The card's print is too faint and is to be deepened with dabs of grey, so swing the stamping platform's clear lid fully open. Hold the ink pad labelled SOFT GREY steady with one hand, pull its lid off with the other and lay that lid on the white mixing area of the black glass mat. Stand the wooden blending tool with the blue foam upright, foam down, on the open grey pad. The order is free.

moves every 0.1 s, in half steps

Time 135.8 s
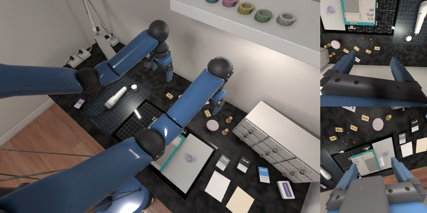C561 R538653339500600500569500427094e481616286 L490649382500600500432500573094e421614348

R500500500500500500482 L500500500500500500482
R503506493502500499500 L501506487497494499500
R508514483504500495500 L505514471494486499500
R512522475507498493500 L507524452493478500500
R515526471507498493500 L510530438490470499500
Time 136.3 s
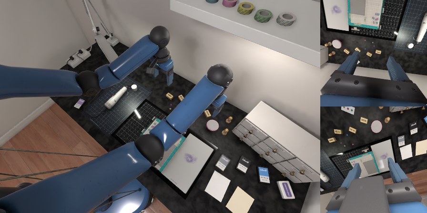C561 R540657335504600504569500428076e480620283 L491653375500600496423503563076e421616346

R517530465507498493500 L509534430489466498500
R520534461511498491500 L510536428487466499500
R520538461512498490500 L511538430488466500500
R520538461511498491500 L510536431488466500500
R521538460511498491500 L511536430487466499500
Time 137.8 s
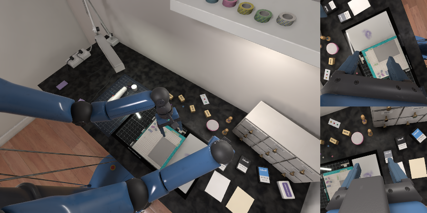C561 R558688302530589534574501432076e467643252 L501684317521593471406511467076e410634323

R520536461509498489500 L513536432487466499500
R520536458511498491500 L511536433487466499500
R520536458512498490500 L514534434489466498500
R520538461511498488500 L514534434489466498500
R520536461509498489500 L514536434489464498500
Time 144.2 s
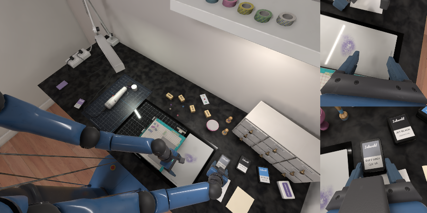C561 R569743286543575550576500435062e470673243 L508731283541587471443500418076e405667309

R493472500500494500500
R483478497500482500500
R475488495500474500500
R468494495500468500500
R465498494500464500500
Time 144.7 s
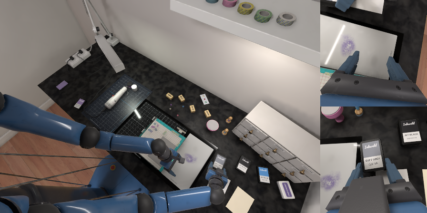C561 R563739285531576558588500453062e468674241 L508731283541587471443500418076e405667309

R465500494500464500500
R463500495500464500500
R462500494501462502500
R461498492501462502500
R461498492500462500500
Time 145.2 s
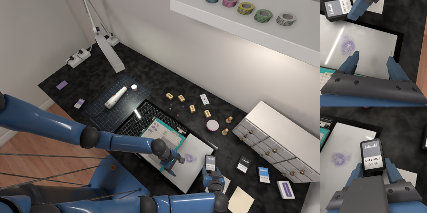C561 R553739284511576565599500483062e470672239 L508731283541587471443500418076e405667309

R464498493500464500500
R463498491500464500500
R460500490500462500500
R463500491500462500500
R465500490501464502500
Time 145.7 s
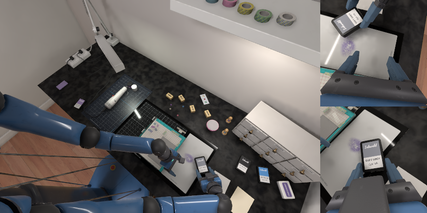C561 R542739281486576564597500522062e474670239 L508731283541587471443500418076e405667309

R462500489501464502500
R462500489500462500500
R462498489500462500500
R463498488500464500500
R463498488500464500500
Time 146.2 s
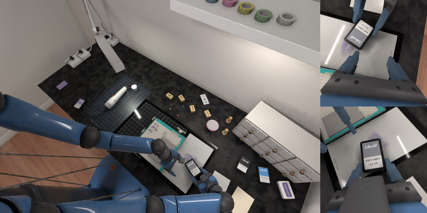C561 R532739278464575555584500555062e477668239 L508731283541587471443500418076e405667309

R463498488500462500500
R463500488498462501500
R465500487498464501500
R468498488500468500500
R475502490501476502500 L507506496
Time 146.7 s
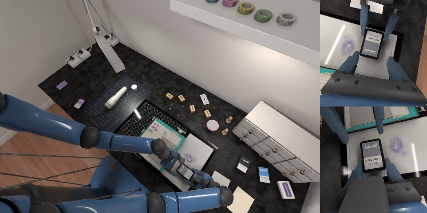C561 R523739275448576540561500579062e478667242 L508732283541587471443500418076e405667309

R481506496501484502500 L519518485
R490510499500490500500 L524526482
R493516500 L521528484
R497512502 L512526490
L505524497
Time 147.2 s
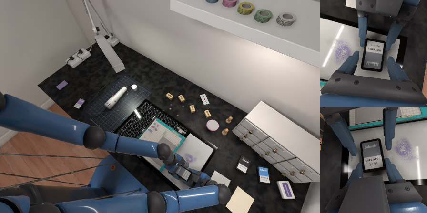C561 R520742275446575537556500583062e479667243 L513739279541587471443499418076e414660306

L500518500
hold
hold
R499500498
L500500500
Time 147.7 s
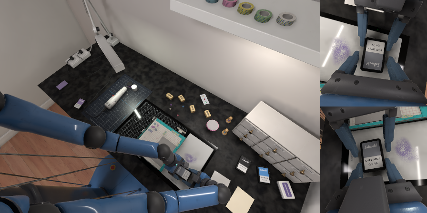C561 R520742275446575537556500583062e479667243 L513741280541587471443500418076e415659306

hold
hold
L500498500500498500460
L500498500500498500460
L498500501500500500460
hold
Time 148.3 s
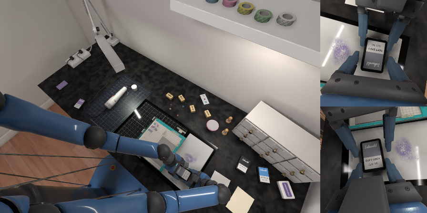C561 R520742275446575537556500583062e479667243 L513740280541587472444500417072e415659306

L500500500500500500460
L500498500502500499460
L500498500502500499490
L500500500500500500490
R500500500 L500498500503500498490
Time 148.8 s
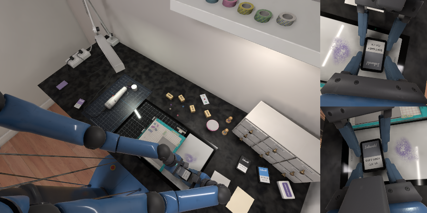C561 R520742274446575537557500582062e479667243 L512741280541587472444500417061e415659306

R500502500 L500496500507500496500
R500504500 L500494500511500491500
R499508498 L499490498512502490500
R499510498 L499490498511502491500
L501488497511502491500
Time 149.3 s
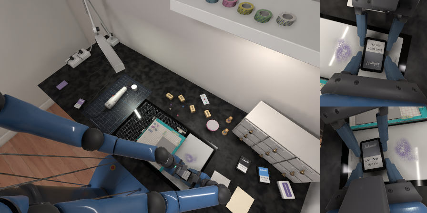C561 R520742275445575538556499583063e480666243 L512740280545587479444509417061e412661304

L502484499
L502482499496502498500
L502480499488502503500
L503478501481500508500
L503480501481500508500
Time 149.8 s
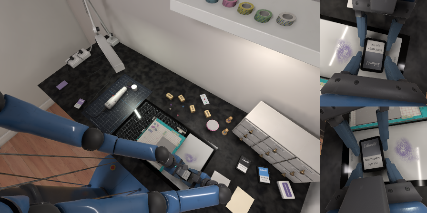C561 R520742275444574537556501583063e480666243 L512738280542587476443505418062e413661305

hold
hold
hold
R500500500500500500500
hold
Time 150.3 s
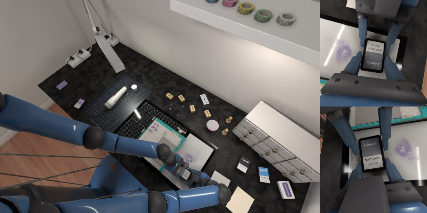C561 R520742275445575537556500583062e480666243 L513737280540587473443500418061e414660306

hold
hold
R500498500500500500500
hold
hold
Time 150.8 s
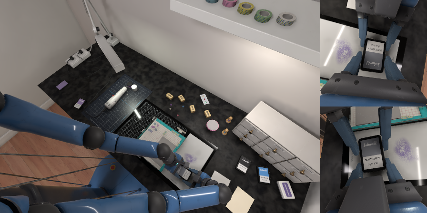C561 R520742275445575537556501583062e480666243 L513737280541587472443500418061e414660306

hold
hold
R497502499500500500510 L499496498
R497502499500500500508
hold
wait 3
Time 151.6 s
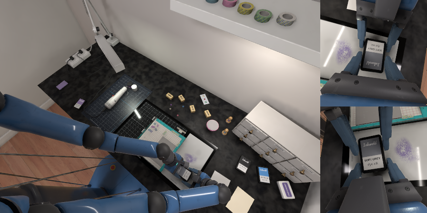C561 R520742275445575537556501583070e480666243 L513736279541586472443500418061e413661306

L498494501
R502498499501500497500 L498482501
R498500501 L483472511
R490500507 L457466529
R488498508 L452474532
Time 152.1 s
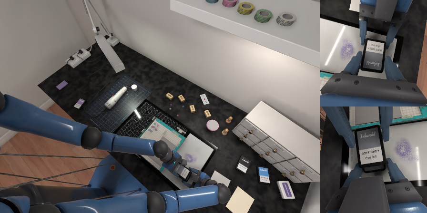C561 R520742275445575537556500583070e478667243 L509730282541587472443500418061e406667308

R491498504 L473488518
R498500501500502500500 L493498504
hold
R502500499500500500500
hold
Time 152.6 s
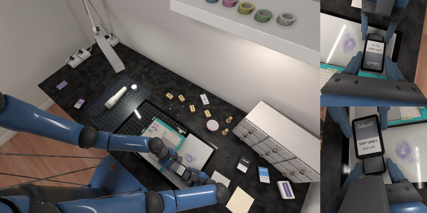C561 R519742276446575537557500582070e477668243 L505729285541587472443500418061e402669309

hold
R497500499500500500487
hold
R500500500
hold
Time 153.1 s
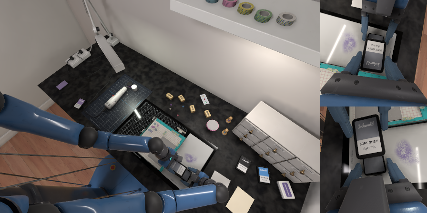C561 R518742276446575537557500582070e477668243 L505729285541587472443500418061e402669309

hold
hold
hold
hold
R505496497 L500498500
R516488492500504500500
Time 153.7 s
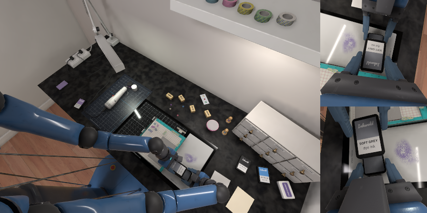C561 R519742275446575537557500582061e477668243 L505729285541587472443500418061e402669309

R527486494500510500500
R530492502500520500500
R530496509500528500500
R532498512500534500500
R535498513500536500500
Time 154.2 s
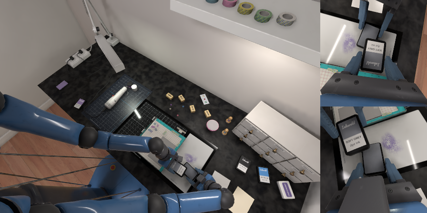C561 R527740276455575548572500569061e480667241 L505729285541587472443500418061e402669309

R535500513500536500500
R535500513500536500500
R536500515500536500500
R537500512501536497500
R537498512501536497500
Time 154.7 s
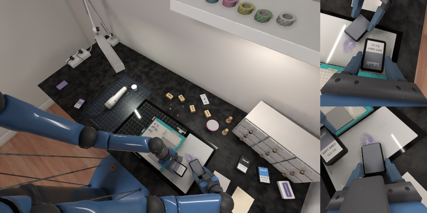C561 R538740280476575561593500537061e478668239 L505729285541587472443500418061e402669309

R537498512500536500500 L505510497498500497500
R535500510500534500500 L513526491494500492500
R535500510500536500500 L520538487491500487500
R538500511500536500500 L522542486490500485500
R538498511500536500500 L517538489492500488500
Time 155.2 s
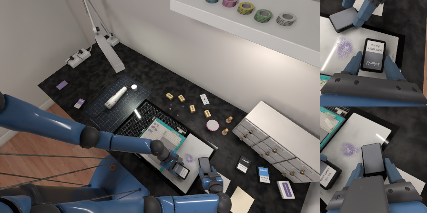C561 R549740283497575566600500504061e475670239 L510738282549580466443500418061e404668309

R535498510500536500500 L508526494496500493500
R534500509499536498500 L503516498
R536498507501534497500 L500514500
R537498509502534499500 L500510500
R537500509500536500500
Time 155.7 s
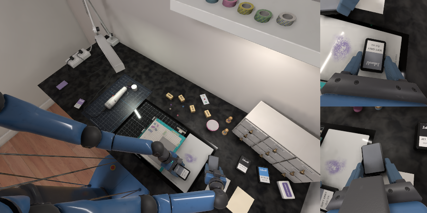C561 R559740286519575563595500470061e472672240 L510742281550579465443500418061e407666309

R536500507500536500500
R535498506500536500500
R535498506499534498500
R532498505499532498500
R528502506500528500500
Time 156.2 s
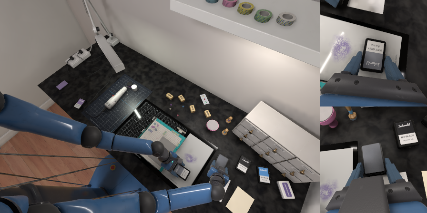C561 R568740287539575553581500441061e470672243 L510742281550579465443500418061e407666309

R519508504500520500500
R510512501500512500500
R503516501
R500516500
hold
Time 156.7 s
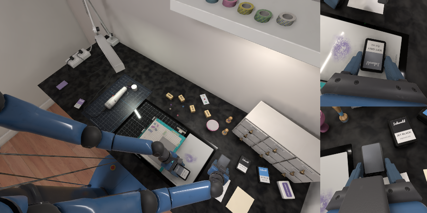C561 R570744288543575550576500435061e472671244 L510742281550579465443500418061e407666309

hold
hold
R499502498500500500515 L500500500500500500515
hold
hold
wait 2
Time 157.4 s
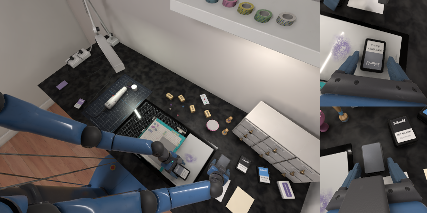C561 R570744288543575550576500435076e472671244 L510742281550579465443500418076e407666309

R500500500
R500496500 L500496500
R500478500 L500476500
R498458501 L497454502
R486450507499498506500 L487450513506506501500
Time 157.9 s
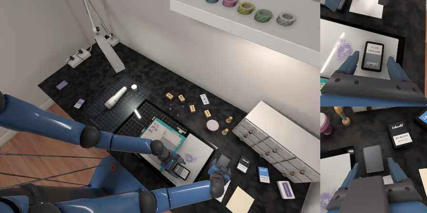C561 R570738288542576550576501435076e470672244 L510736282550579465443500418076e404668309

R469452515500496514500 L476458525513514501500
R449470521499492524500 L466476539518522502500
R435488528498490530500 L459494551522528505500
R428496533498490533500 L457504555522530505500
R425498532497488535500 L457506555524528503500
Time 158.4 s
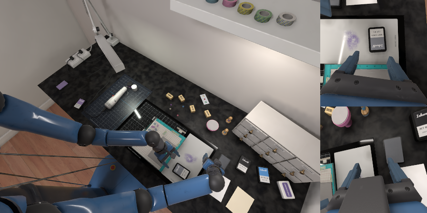C561 R554732295518584551579519441076e466674245 L500732294540587471425513435076e397672313

R427496531497488535500 L455504556524528503500
R427494531498488533500 L454504554525528505500
R427494531498490533500 L455504556525528505500
R427492531499490534500 L455504556524530503500
R427492531499488534500 L455502556524530503500
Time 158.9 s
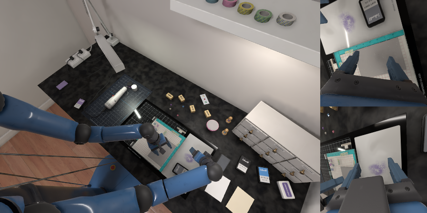C561 R534731303485586549574543448076e467673249 L487733310531593482410522462076e390675316

R426492530499488534500 L457504555523528506500
R426492530499490534500 L458504556523528506500
R426492530499490534500 L456502557524528503500
R428490528499488534500 L456502557524528503500
R434492527498490533500 L455502556524528503500
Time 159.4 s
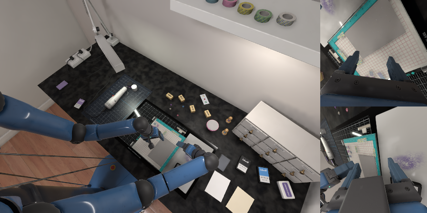C561 R514729312454576545562564455076e468672253 L475733326524597496403524493076e383678318

R451504520498492523500 L458502556524528503500
R470516513500496514500 L458502556525528505500
R486512504500498507500 L458502556525528505500
L458502556524528503500
R500500500 L458502556524528503500
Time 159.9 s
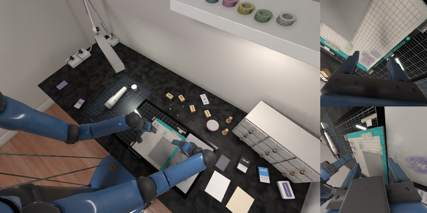C561 R508731314445572543557570456076e470670256 L464734342522597512405518525076e374681318

L458500556525530505500
L458500556525528505500
L458500556524528503500
L460500555524528503500
L462500551524526503500
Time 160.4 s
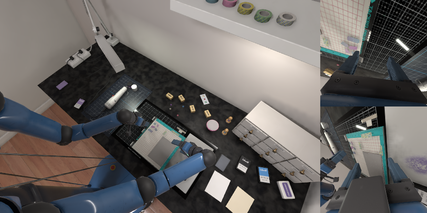C561 R508731314445572543557569456076e470670256 L453734357524593528415506553076e363682317

L468500543518522502500
L477500534516516502500
L488500518508510502500
hold
hold
L500500500
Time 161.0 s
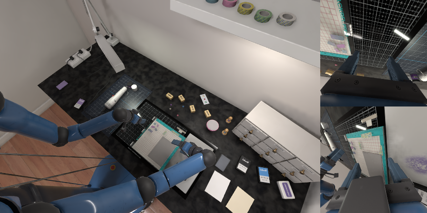C561 R508731314445572543557569456076e470670256 L448734363526591533421500562076e358683316

R498500501 L500502500
R496512505 L504514499
R492522510500502500500 L511528498
R491522511 L512534497
R491516508 L511530495
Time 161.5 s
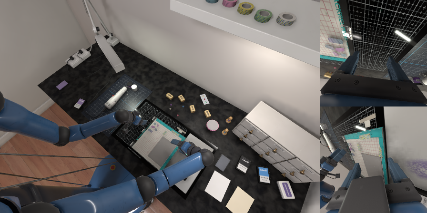C561 R507735316446572543556569455076e470670256 L450739363526591533421500562076e360683316

R490510507 L510520493
R490506507 L509510492
R492502506 L507504496
R493500504
R495496503501500502500
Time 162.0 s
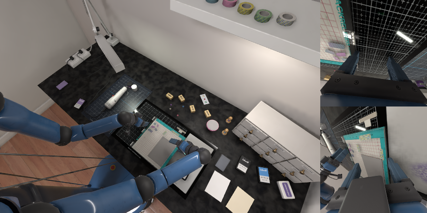C561 R505736317446572543557569455077e468671257 L452743361526591533421500562076e361683317

R495492503503500505500
R495486503506500508500
R496480505509500511500
R494476506513500516500
R492474506514500517500
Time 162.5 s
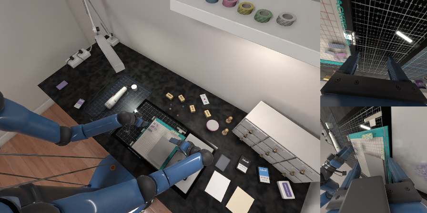C561 R504733318441565547551576460078e471669257 L452743362525591533421499562074e361683317

R492466506514500517500
R490458507514500517500 L504500495499502498500
R487452509513500516500
R487452509508500512500
R490468507504500507500
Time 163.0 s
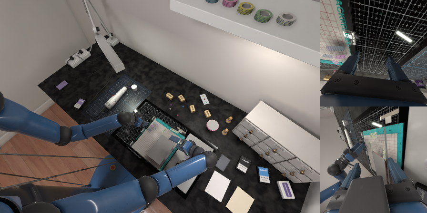C561 R503722319434554552542584467077e472669256 L452743362525591533421499562075e361683317

hold
hold
L502498496
R497494502
R491470508502502499500
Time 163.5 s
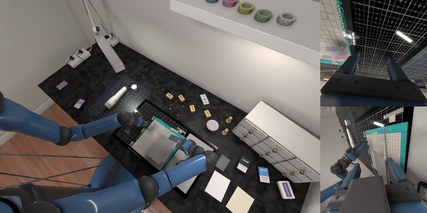C561 R503720319433553553541585467077e471669256 L452743362525591533421499562075e361683317

R484442515501504497500
R475428521501506494500
R469422525501506494500
R460422531501506494500
R453422538501506494500 L505500497
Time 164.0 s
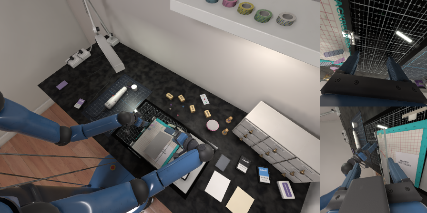C561 R496702325439557556545582465077e462674254 L451743362525591533421499562075e361683317

R447424542500506493500
R443430545500506493500 L501494497
R442442543501506494500 L491472501499500496500
R444452542501506494500 L484446501501500490500
R449462539501504494500 L478424485501496480500
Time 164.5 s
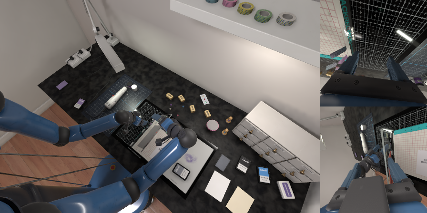C561 R481685336447561559548579462077e453677256 L450737362529590533422502562076e358683316

R454468535501504494500 L481408467501494468500
R457474533501504494500 L484402458500494464500
R460478531501504494500 L486400457500494464500
R464484526 L486400457501492461500
R468488524501502497500 L485400455501492461500
